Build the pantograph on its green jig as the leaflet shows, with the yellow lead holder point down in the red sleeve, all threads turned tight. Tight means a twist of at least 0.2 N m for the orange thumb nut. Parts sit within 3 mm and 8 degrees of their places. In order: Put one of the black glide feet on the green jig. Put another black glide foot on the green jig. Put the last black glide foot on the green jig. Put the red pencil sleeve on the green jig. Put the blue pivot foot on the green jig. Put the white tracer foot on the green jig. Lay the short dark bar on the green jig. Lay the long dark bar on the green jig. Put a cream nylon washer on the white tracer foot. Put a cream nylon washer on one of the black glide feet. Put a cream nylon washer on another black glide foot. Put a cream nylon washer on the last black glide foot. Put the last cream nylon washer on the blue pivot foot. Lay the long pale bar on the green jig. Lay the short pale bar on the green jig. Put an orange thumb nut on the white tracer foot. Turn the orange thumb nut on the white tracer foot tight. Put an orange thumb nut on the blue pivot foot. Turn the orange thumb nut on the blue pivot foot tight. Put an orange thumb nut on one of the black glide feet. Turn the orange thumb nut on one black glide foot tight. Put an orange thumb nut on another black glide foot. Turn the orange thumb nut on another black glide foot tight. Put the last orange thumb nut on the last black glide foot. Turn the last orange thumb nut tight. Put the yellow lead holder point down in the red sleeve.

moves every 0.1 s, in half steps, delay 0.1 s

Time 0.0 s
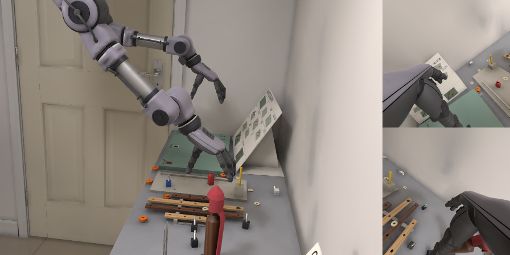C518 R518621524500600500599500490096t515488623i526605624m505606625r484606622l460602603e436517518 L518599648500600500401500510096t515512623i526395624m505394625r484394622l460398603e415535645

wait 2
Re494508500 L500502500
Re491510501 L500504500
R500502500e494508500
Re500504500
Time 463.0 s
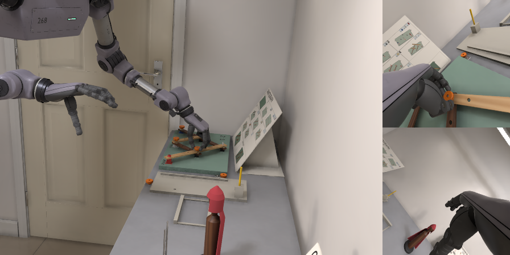C518 R440585522566571474575436515096t515488623i526605624m505606625r484606622l460602603e310571521 L513655665499600501407499538019t515469624i522435625m505436625r488457556l472460551e419574693

L500500500497582501500t502483494i499509497m500507497
L500500500497586501500t502478492i499512497m500509496
L500500500498594504500t502477492m500510496
L503498499498604504500t502476491i499514496m500511496
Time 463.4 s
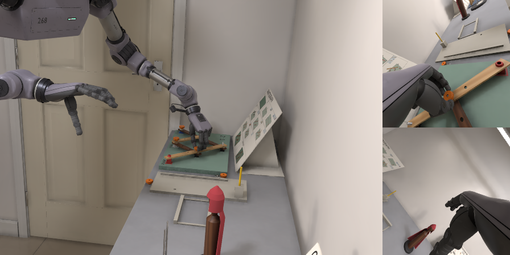C518 R440585522566571474575436515096t515488623i526605624m505606625r484606622l460602603e310571521 L513656666501600502444499583018t515469623i522435625m505437624r488457556l472460551e432567699

L503498499497606503500t502477492i499513496m500510496
L501500498497606503500t502479492
L501500498498606504500t502480494i499511497m500509497
L501500498501610503500t502482494m500508497
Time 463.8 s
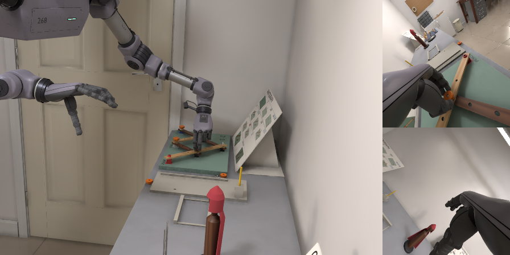C518 R440585522566571474575436515096t515488623i526605624m505606625r484606622l460602603e310571521 L513656666501600500516499599018t515469624i522435625m505437624r488457556l472460551e449570686

L502500496501608503500t501483494i499510497m500507497
L502500496501606503500t501485495i499510497
L502498496501608503500i499509498m500507498
L500498496503594503500i499510497m500507497
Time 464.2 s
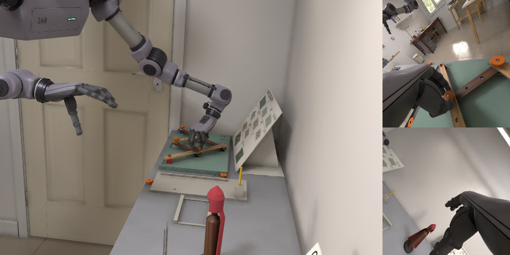C518 R440585522566571474575436515096t515488623i526605624m505606625r484606622l460602603e310571521 L514656666501600499581500559018t515469624i522435625m505436624r488457555l472460551e466571664

L500498496503556503500t501484495
Lt501485495m500507497
L500500500502504501500
hold
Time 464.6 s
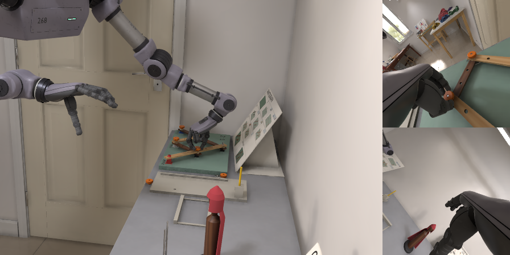C518 R440585522566571474575436515096t515488623i526605624m505606625r484606622l460602603e310571521 L514656665500600500598500519019t515469624i522435625m505437624r488457555l472460551e470570654

hold
Lt501483495m500507497
Lt501489497i500506498m500505498
Lt500497500i500502500m500501500
L498498499501486498500t500501500i500499500m500499500
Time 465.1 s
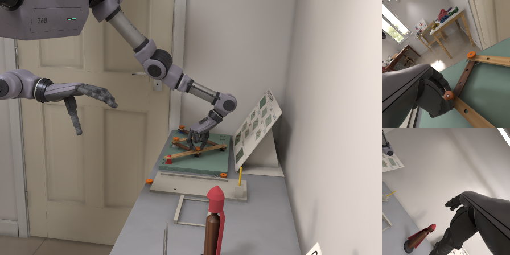C518 R440585522566571474575436515096t515488623i526605624m505606625r484606622l460602603e310571521 L514656665499600500598500518019t515470624i522435625m505437624r488457555l472460551e470570654

L498498499501448498500
L497500501498412499500t500501500i500499500m500499500
L500500504498396499500i500499500m500499500
L498500504498394499500t500501500i500498500m500498500
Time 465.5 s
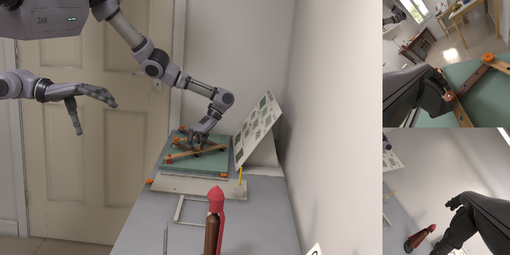C518 R440585522566571474575436515096t515488623i526605624m505606625r484606622l460602603e310571520 L514655665500600501581499558023t515472624i522433625m505435625r488457555l472460551e467571662

L497500501498392499500
L497500501498392499500i500499500
L497500501496394498500i500501500r500500501l500500501
L498500499496392498500t500501500i500501500m500499500r500501505l500501504
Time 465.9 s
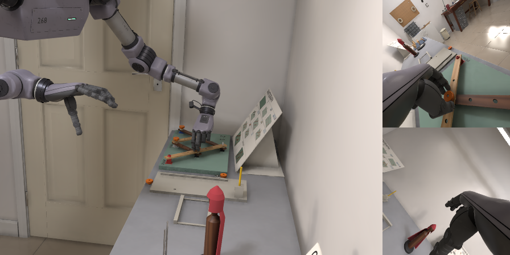C518 R440585522566571475575436515096t515488623i526605624m505606625r484606622l460602603e310571520 L513656666500600502518498598025t515473624i522432625m505434625r488457556l472460551e452571683

L496500498498392499500t500502500i500500501l501502505
L496500498499398497500i500499500r500501505l501502506
L498500499500408496500m500499501r500501505
L499500497499418497500r500501505l500500503
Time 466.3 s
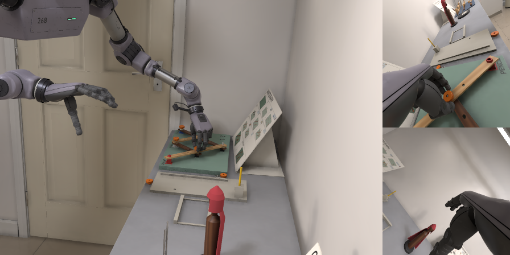C518 R440585522566571475575436515096t515488623i526605624m505606625r484606622l460602603e310571520 L513656666499600501446498584027t515474624i522432626m505433625r488459561l473462557e435567698

L502500496499420497500r500501504l500500502
L501500498500420496500
L499500497500420496500
L500500496502416496500
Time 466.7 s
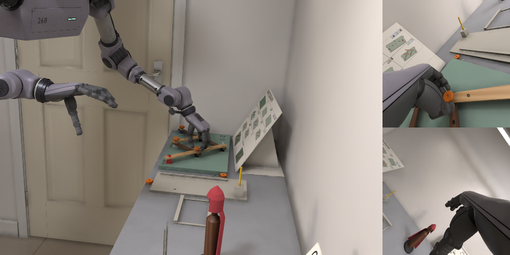C518 R440585522566571474575436515096t515488623i526605624m505606625r484606622l460602603e310571521 L513655665499600500408499540028t515474624i522432625m505432626r489460566l473462559e422572696

L501502498503408499500
L501502498503402499500
L503500499502396496500
L503500497503394497500
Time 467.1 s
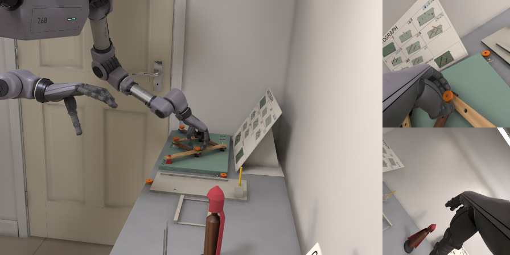C518 R440585522566571474575436515096t515488623i526605624m505606625r484606622l460602603e310571521 L513655665499600499403499475028t515474624i522432625m505432626r489460566l473462559e415581684

L503500499503392499500
L503500497502392501500
L503500499502392501500
L503498499504392502500
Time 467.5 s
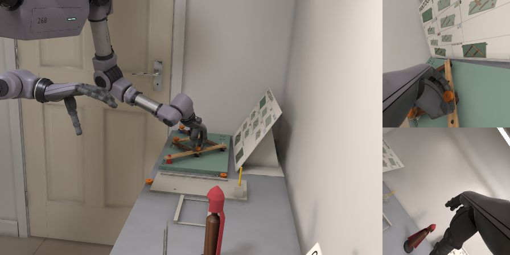C518 R440585522566571474575436515096t515488623i526605624m505606625r484606622l460602603e310571521 L513656665500600498448499414028t515474624i522432625m505432626r489460566l473462559e421588666

L502498501504392502500
L502498501502394501500
L502500501501392503500
L502498501503418503500
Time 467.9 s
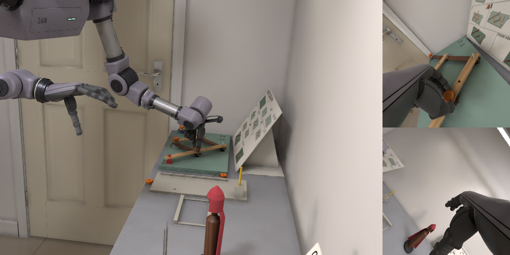C518 R440585522566571474575436515096t515488623i526605624m505606625r484606622l460602603e310571521 L513656665501600499524499403028t515474624i522432625m505432626r489460566l473462559e438588653

L502496501503458503500
hold
hold
L500500500500500500500
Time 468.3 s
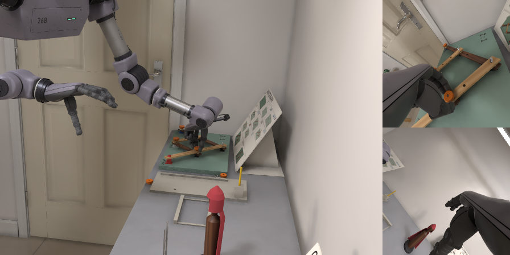C518 R440585522566571474575436515096t515488623i526605624m505606625r484606622l460602603e310571521 L514655665500600500550500413028t515474624i522432625m505432626r489460566l473462559e448585649

hold
Lt500497500i500503500m500504500
Lt500496500i500505500m500505500
L500502500498502499500
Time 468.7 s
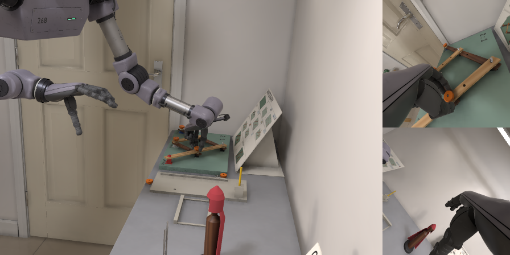C518 R440585522566571474575436515096t515488623i526605624m505606625r484606622l460602603e310571521 L514655665500600500550500413025t515473624i522433625m505434626r489460566l473462559e448585649

Lt501492498i500504499m500504498r500500499
L501502498500526500500t502481494i499509497m500509496r500500497l500500498
L501502498500568500500t503473490i499512496m500512494
L496500498500598500500t503476491r500500497l500500497
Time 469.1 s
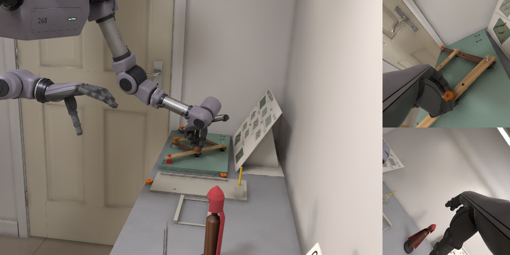C518 R440585522566571474575436515096t515488623i526605624m505606625r484606622l460602603e310571521 L514656665500600500537500407019t515469623i522435625m505436625r489460564l473462558e446586650

L498500499500608500500i499514496m500513495r500500497
L498500499500612500500t502478492m500512495l500500498
L500500500499612497500t502480493i499513496m500511496r500500497l500500498
L500500500499610497500t501482494i499512496m500510496r500499497l500500498
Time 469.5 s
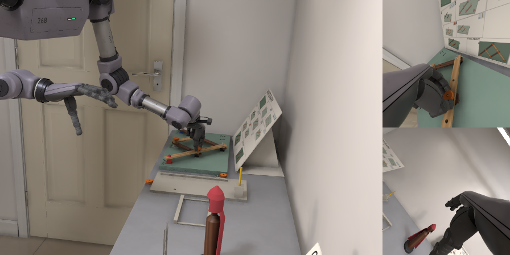C518 R440585522566571474575436515096t515488623i526605624m505606625r484606622l460602603e310571521 L513656665499600500461500408018t515468623i522435625m505437625r489460561l473462556e428589659

L498500499498612499500t501484495i499510497m500509497l500499498
L500500500498612499500t501486496i499508498m500508497r500499498l500499498
L500500500496612498500t501487496m500507497r500499498l500499498
L498500499496604498500t501488497m500506498l500499498
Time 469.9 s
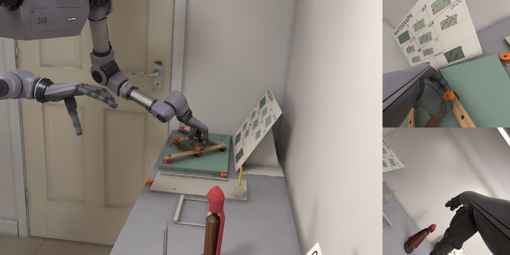C518 R440585522566571475575436515096t515488623i526605624m505606625r484606622l460602603e310571520 L513656665499600501406500465018t515469624i522435625m505437625r488459558l473462553e415585676

L498500499498596499500i499507498r500499499
L500500500498586499500t501489497r500499499l500499499
L501500498498552499500l500499499
L501500498498522499500i500506498m500506498
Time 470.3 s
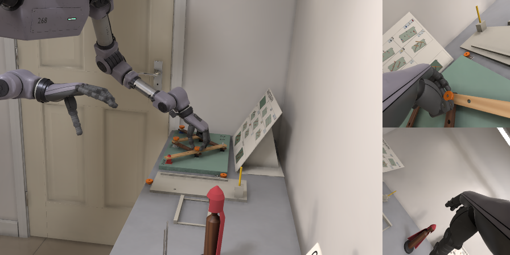C518 R440585522566571474575436515096t515488623i526605624m505606625r484606622l460602603e310571521 L513655665500600501404500529019t515470624i522435625m505437625r488457556l472460551e417576691

L499500497
Lt500489497m500505498
Lt501485495i499508498m500507497r500500501
Lt502472489i499515495m500514494l500500501
L499502497499500502500t504461480i498521492m500520490
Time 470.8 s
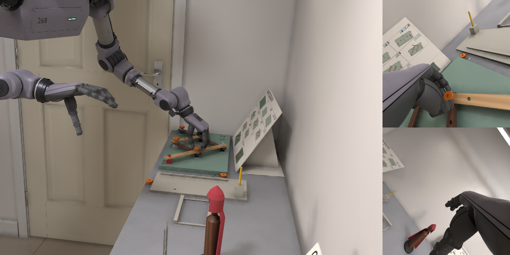C518 R440585522566571474575436515096t515488623i526605624m505606625r484606622l460602603e310571521 L513655665500600500406500533019t515470624i522435625m505437625r488457556l472460551e418574693

hold
L499500497500506500500t506461480i498522492m500521490
L498500499500528500500i498522491r500500499l500500499
L498502499499550502500
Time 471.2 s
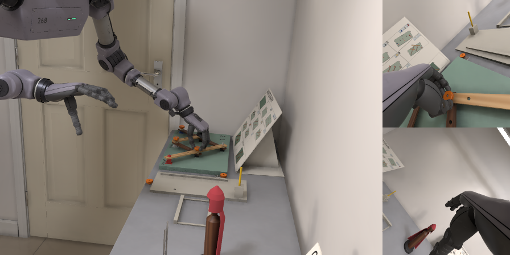C518 R440585522566571474575436515096t515488623i526605624m505606625r484606622l460602603e310571521 L513655665500600500406500535017t514468623i522436625m505437625r488457557l472460552e419574693

L498502499499562502500
L498502499500562500500t505467485i498519493m500517492
L499500497500548500500t504472489i499516495m500514494
L497500497499532502500t504470487i499517494m500515493
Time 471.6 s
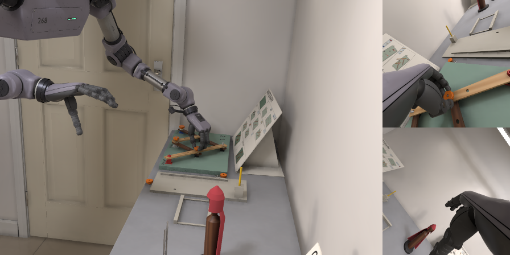C518 R440585522566571474575436515096t515488623i526605624m505606625r484606622l460602603e310571521 L513656666500600500427500568017t515468624i522436625m505437625r488457556l472460551e427568699

L497502497499524502500t504466484i498520493m500517492
L496502498497522501500t504462481i498522492m500519491
L498502499499522502500t504460479i498523491m500520490
L497502497499526502500
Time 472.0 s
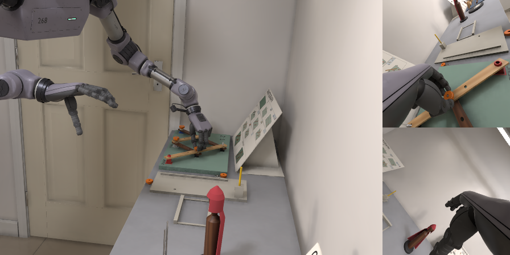C518 R440585522566571474575436515096t515488623i526605624m505606625r484606622l460602603e310571521 L513656666500600500442500582017t515468624i522436625m505437625r488457556l472460551e432567699

L497502497500540500500
L497500497500552500500
L497500497499546502500
L497502497499532502500
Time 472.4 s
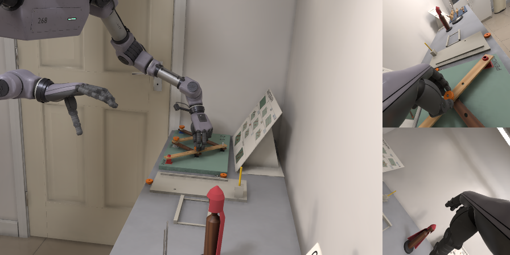C518 R440585522566571474575436515096t515488623i526605624m505606625r484606622l460602603e310571521 L513655666500600500466500594017t515468624i522436625m505438625r488457556l472460551e438567697

L496502498500524500500
L496502498500522500500
L499502497499522502500
L499502497499526502500
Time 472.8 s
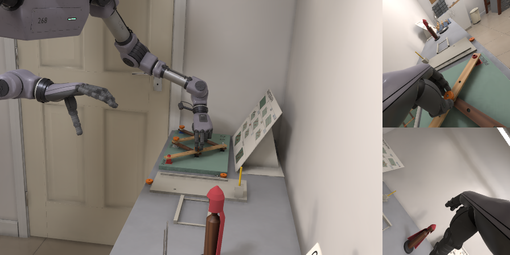C518 R440585522566571474575436515096t515488623i526605624m505606625r484606622l460602603e310571521 L513655666501600499486501599017t515468624i522436625m505438625r488457556l472460551e442568693

L499502497502540501500
L496502498502552501500
L497502497500538500500
hold
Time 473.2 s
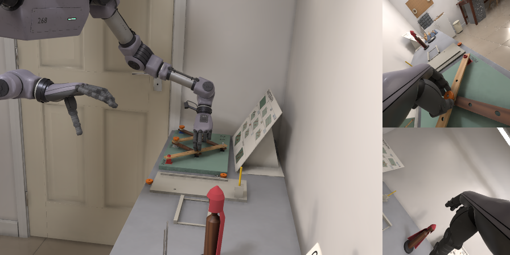C518 R440585522566571474575436515096t515488623i526605624m505606625r484606622l460602603e310571521 L513655666500600499513501599017t516469624i522436625m505438625r488457556l472460551e449570687

L496502498
Lt502461480i498522491m500518491
L496502498502504501500
L496502498502518501500
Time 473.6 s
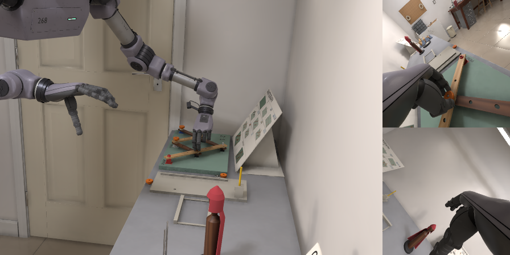C518 R440585522566571474575436515096t515488623i526605624m505606625r484606622l460602603e310571521 L513655666500600499519501598017t517469624i522436625m505438625r488457556l472460551e450570685

L496502498500530500500
L496502498500536500500
L498502499502538501500
L498502499501540503500
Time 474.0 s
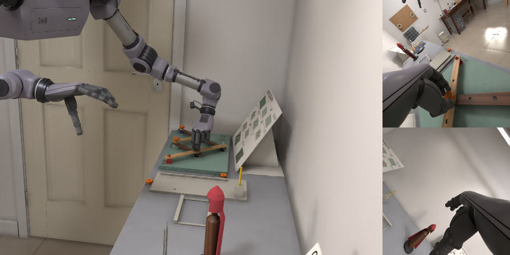C518 R440585522566571474575436515096t515488623i526605624m505606625r484606622l460602603e310571521 L513655666501600499535501593017t517469624i522436625m505438625r488457556l472460551e454571681

L496502498502536501500
L496502498502524501500t500461480m500517492
hold
hold
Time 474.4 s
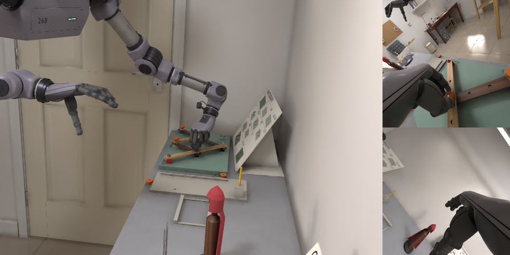C518 R440585522566571474575436515096t515488623i526605624m505606625r484606622l460602603e310571521 L514655666500600499556501583016t518469624i522436625m505439625r488457556l472460551e460571674

hold
Lt498479492i499511496m500508496
Lt501500500i500501500m500501500
Lt500501500i500499500m500499500
hold
Lt498499500i500499500m500498500
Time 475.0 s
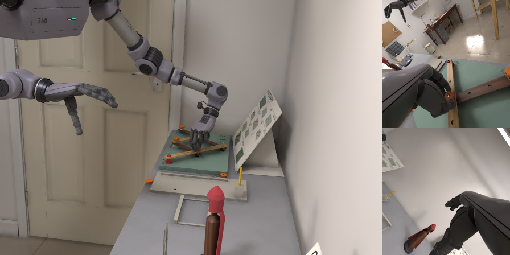C518 R440585522566571474575436515096t515488623i526605624m505606625r484606622l460602603e310571521 L514655665500600499557501582020t520472624i522435626m505439625r488457556l472460551e460571674

Lt499500500i500499500
Lt499504500i500495500m500495500
Lt498506500i501494500m500492500r500502505l500501504
L500500500t496506500i500496500m500492500r500503506l501503505
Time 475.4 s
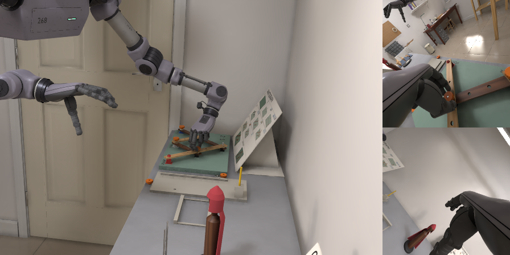C518 R440585522566571474575436515096t515488623i526605624m505606625r484606622l460602603e310571521 L513656665500600499557501582026t518474624i522432625m505435625r488457556l472460551e460571673

Lt497502500i500499500m500497500r500503507l501502506
Lt498499500i500501500r500501506l500501505
hold
L497490497l500500502
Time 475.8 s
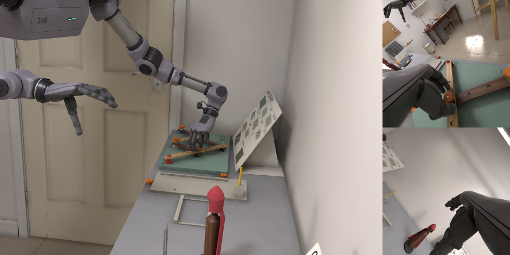C518 R440585522566571474575436515096t515488623i526605624m505606625r484606622l460602603e310571521 L513656665500600499557501582033t515477624i523430625m505430625r489460564l473462558e460571673

L494472489l500500501
L476468469500496500500r500500501
L452478437500492500500
L430492411500490500500
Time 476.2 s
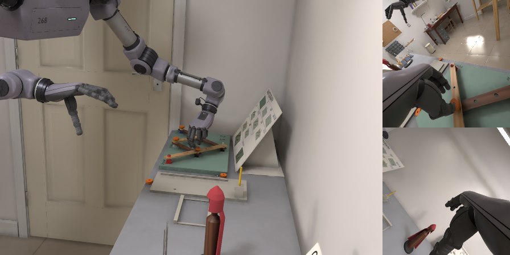C518 R440585522566571474575436515096t515488623i526605624m505606625r484606622l460602603e310571521 L510651661500600500555500583032t515476624i523430625m505430625r489460566l473462559e454572679

L423498397500490500500
L424500396499488502500
L422502395497488501500
L423506397498488499500
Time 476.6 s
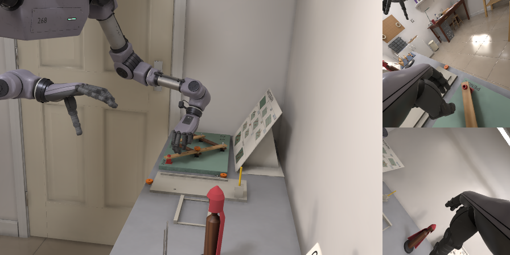C518 R440585522566571474575436515096t515488623i526605624m505606625r484606622l460602603e310571521 L494650640500600501549499587031t515476624i523430625m505430625r489460566l473462559e438578682

L422508395500488500500
L427510399500488500500
L434512406500490500500
L440516419500492500500
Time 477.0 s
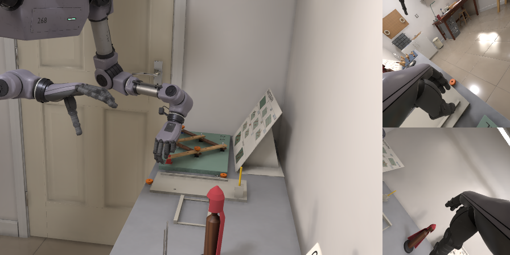C518 R440585522566571474575436515096t515488623i526605624m505606625r484606622l460602603e310571521 L479652618500600501541499591031t515476624i523430625m505430625r489460566l473462559e421587670

L449520429499492502500
L463528453
L482534475500498500500
L495528491
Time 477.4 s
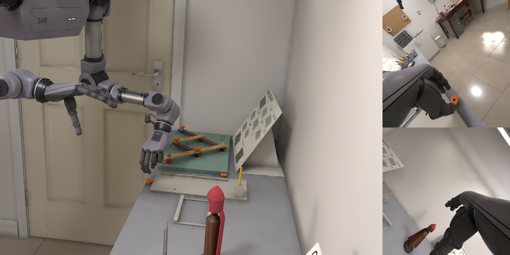C518 R440585522566571474575436515096t515488623i526605624m505606625r484606622l460602603e310571521 L469657605499600501537500593031t515476624i523430625m505430625r489460566l473462559e409591655

L498514499
hold
hold
hold
hold
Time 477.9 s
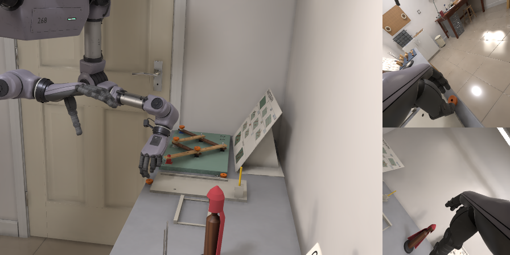C518 R440585522566571474575436515096t515488623i526605624m505606625r484606622l460602603e310571521 L469660605500600501537500593031t515476624i523430625m505430625r489460566l473462559e409591652

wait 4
L504518500500498500500
L507534499498498499500
L505536498
L503528499
